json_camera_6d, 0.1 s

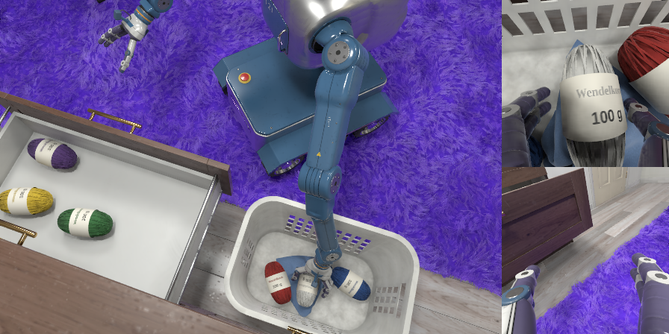R -446 -366 1244, -68 69 25, -55 -71 44, 126, tips 0 -75 146, 12 74 147, -12 74 147. L 218 437 1409, -16 73 67, -90 -38 20, 104, tips 0 64 145, 12 -57 146, -12 -58 146. Camera 1512, 0 -36 -93
{"right": {"position": [-0.446, -0.366, 1.244], "rotation": [-0.476, -0.162, -0.864, -0.554, -0.708, 0.438], "gripper": 0.126, "thumb": [0.000, -0.075, 0.146], "index": [0.012, 0.074, 0.147], "middle": [-0.012, 0.074, 0.147]}, "left": {"position": [0.218, 0.437, 1.409], "rotation": [-0.397, 0.571, -0.719, -0.903, -0.382, 0.196], "gripper": 0.104, "thumb": [0.000, 0.064, 0.145], "index": [0.012, -0.057, 0.146], "middle": [-0.012, -0.058, 0.146]}}

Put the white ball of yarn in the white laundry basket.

{"right": {"position": [-0.446, -0.366, 1.244], "rotation": [-0.476, -0.162, -0.865, -0.554, -0.708, 0.438], "gripper": 0.126, "thumb": [0.000, -0.075, 0.146], "index": [0.012, 0.074, 0.147], "middle": [-0.012, 0.074, 0.147]}, "left": {"position": [0.217, 0.436, 1.409], "rotation": [-0.397, 0.571, -0.719, -0.903, -0.382, 0.196], "gripper": 0.099, "thumb": [0.000, 0.058, 0.145], "index": [0.012, -0.058, 0.146], "middle": [-0.012, -0.057, 0.147]}}
